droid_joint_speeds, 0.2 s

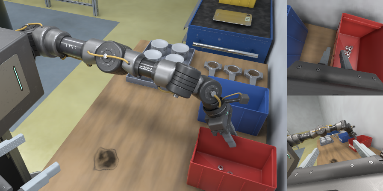R joints 52 51 3 128 -63 22 -83, 453 -215 1229, 32 94 -7, 95 -32 6, 110. L joints 101 -7 -142 16 -46 34 -42, 850 173 1009, 56 0 -83, -1 -100 0, 31. Torso joints 671. Camera 759 -448 1671, -25 71 -66, 94 34 2

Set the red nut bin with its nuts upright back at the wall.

[-0.01, 0.00, 0.00, 0.00, 0.00, 0.00, -0.01, 0.00, 0.06, 0.01, 0.13, 0.05, -0.12, -0.09, -0.10, 0.60, 0.000]
